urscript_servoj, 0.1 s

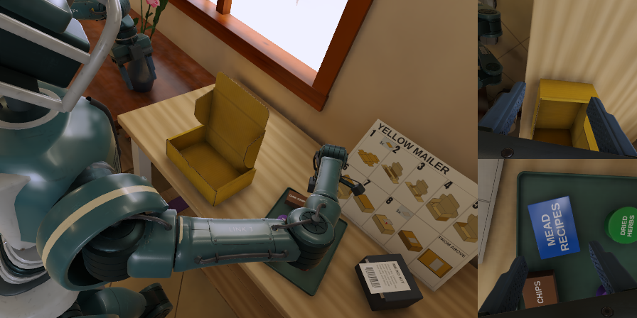R joints 85 36 -96 62 -102 81 -93, 605 -326 60, 9 -19 -98, -86 -51 1, 70. L joints 84 79 -67 125 -78 87 -43, 373 275 214, 16 -26 -95, 99 0 17, 70. Torso joints 360. Base. Camera -24 -463 773, 56 42 -71, 73 -66 18
servoj([1.4897, 0.6350, -1.6743, 1.0808, -1.7736, 1.4073, -1.6199]) # right
rq_move(93) # right
servoj([1.4682, 1.3726, -1.1749, 2.1837, -1.3539, 1.5157, -0.7581]) # left
rq_move(93) # left
set_torso([0.360])
set_base([0.000, 0.000, 0.0000])

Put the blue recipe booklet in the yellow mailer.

servoj([1.4449, 0.6209, -1.6771, 1.0176, -1.7826, 1.3487, -1.6475]) # right
servoj([1.4678, 1.3749, -1.1748, 2.1846, -1.3532, 1.5146, -0.7596]) # left
set_base([0.000, 0.000, -0.0001])
